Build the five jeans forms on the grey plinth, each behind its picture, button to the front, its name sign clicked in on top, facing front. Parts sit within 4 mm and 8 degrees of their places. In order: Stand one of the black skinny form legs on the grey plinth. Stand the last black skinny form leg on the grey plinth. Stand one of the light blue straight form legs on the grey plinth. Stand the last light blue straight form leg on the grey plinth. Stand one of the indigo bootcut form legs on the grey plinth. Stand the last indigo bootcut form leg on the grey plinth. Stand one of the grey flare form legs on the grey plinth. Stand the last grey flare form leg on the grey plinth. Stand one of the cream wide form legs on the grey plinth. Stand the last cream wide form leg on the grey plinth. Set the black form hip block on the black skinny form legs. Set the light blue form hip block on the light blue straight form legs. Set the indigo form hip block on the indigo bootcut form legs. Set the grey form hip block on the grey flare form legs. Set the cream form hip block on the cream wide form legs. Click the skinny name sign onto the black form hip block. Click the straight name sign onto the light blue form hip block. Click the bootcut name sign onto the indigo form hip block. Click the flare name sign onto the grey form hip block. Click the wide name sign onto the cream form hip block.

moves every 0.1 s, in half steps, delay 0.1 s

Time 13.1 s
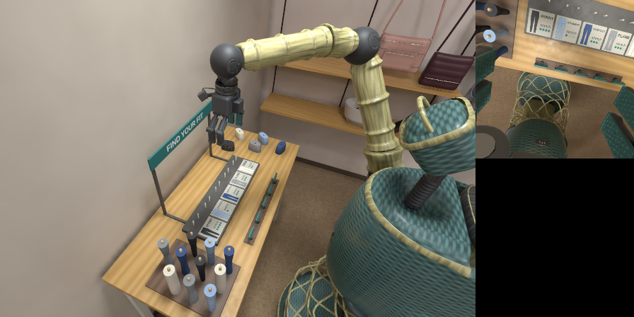C542 R496616409500600500545500589112e604561461

hold
R500496500
R500486500e500488500
R502474498e500472500
R502462498e500460500
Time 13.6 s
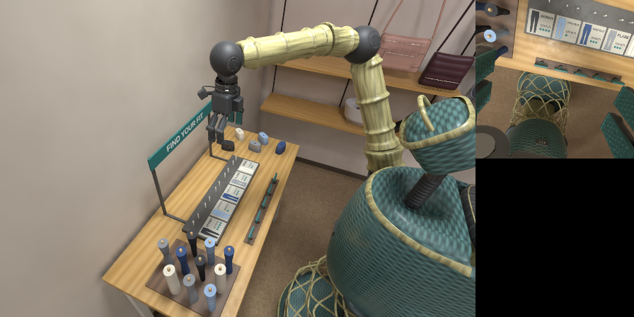C542 R496613409500600500545500589112e604558461

R500454498e500456498
R500448500e502456498
R500452500e502458498
R500456500e500460500
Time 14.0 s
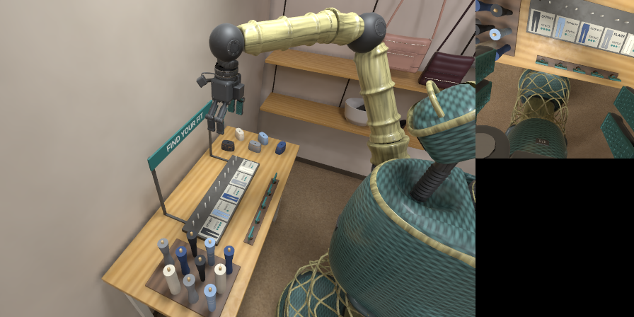C542 R496603409500600500545500589112e604549460

R500460498e500460500
R500462498e500460500
R500462498e500460500
R500460500e500460500
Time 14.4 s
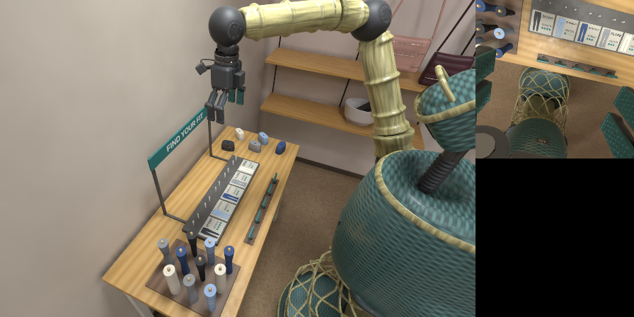C542 R496594409500600500545500589112e604540460

R500458500e500460500
R500460500e500460500
R500460500e500460500
R500460498e500460500
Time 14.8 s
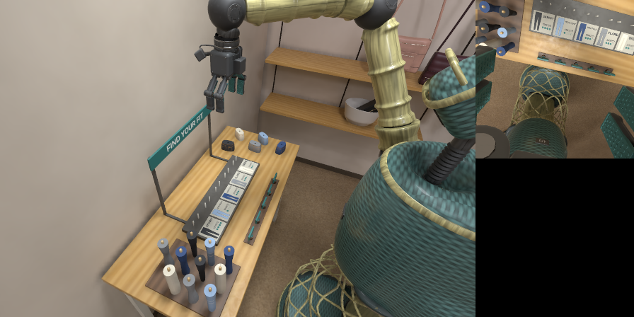C542 R496586409500600500545500589112e604533460

R500462498e500460500
R500464500e500460502
R500468500e499460504
R500478500e499470504
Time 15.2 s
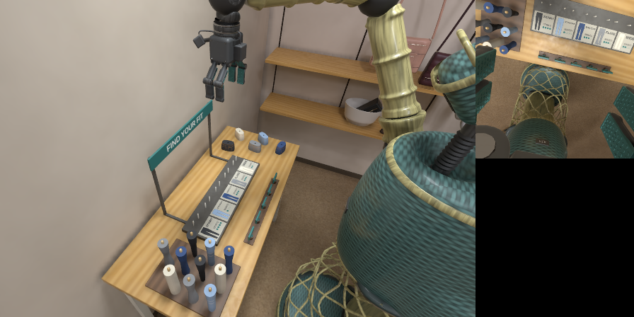C542 R496577409500600500545500589112e604522461

hold
hold
hold
hold
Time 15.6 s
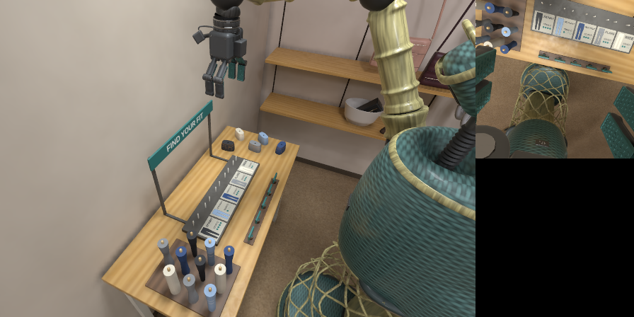C542 R495576409500600500545500589112e604521461

R502498498
B500500502
B500500513
B500500530
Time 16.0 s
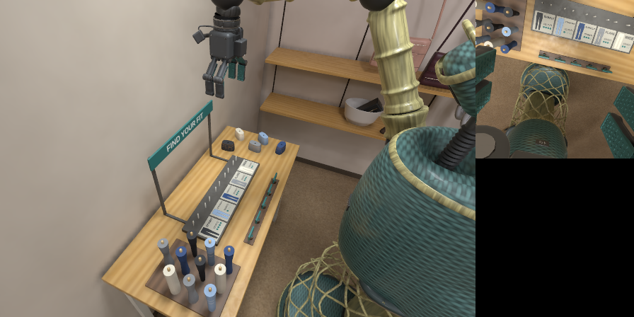C542 R495576407500600500544500590112e603521460

R497500495 B500500543
B500500545
B500500536
B500500518
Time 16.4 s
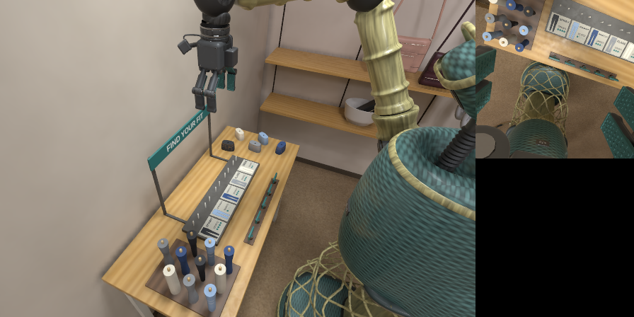C542 R489576389501600500533500594112e592521455

R506498507
R504498507
hold
hold
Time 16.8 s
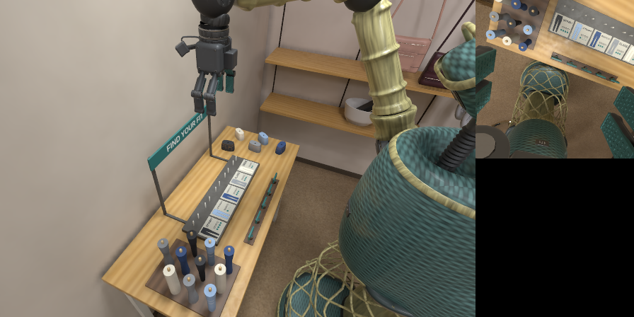C542 R489576388500600500532500595112e590521454

hold
hold
hold
hold
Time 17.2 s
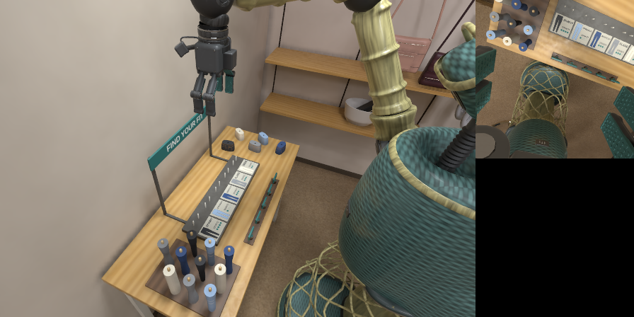C542 R489576388500600500532500595112e589521454

hold
R494522493500498500500
R489548488500492500500
R480576484500478500500e465522508
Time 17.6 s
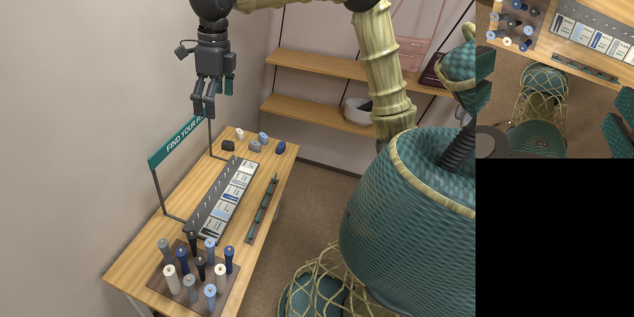C542 R488581386501600500529500596112e588522454

R475590481500466500500e452534515
R475598479500460500500e446540514
R477598478500456502460e445542512
R479600478500454502460e443544512
